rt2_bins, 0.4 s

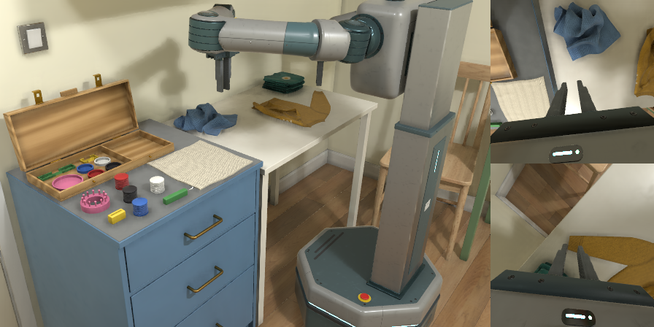R 546 -423 816, 0 1 -100, -57 82 1, 26. L 538 286 972, 0 1 -100, 0 -100 -1, 26. Base. Camera -596 1575 1548, 55 -69 -46, -78 -63 1

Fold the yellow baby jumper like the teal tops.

0 126 132 120 127 128 128 203 128 128 128 128 128 128 204 128 128 128
